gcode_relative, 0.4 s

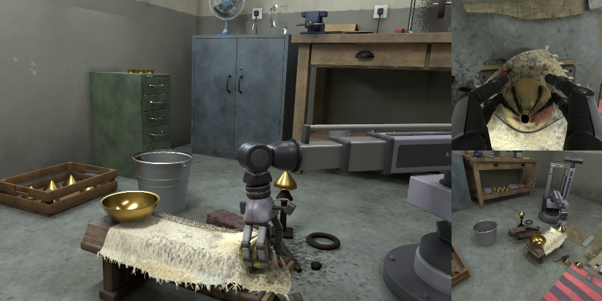R 696 10 218, -12 12 -99, 73 68 -1, 60, tips 18 -38 147, 18 38 147, -18 50 147, -18 -49 147. Camera 1055 792 662, -29 -93 -21, -96 29 3

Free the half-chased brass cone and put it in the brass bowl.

G91 G1 X-10.8 Y9.9 Z0.2 A0.0 B0.0 C0.0 S59.4
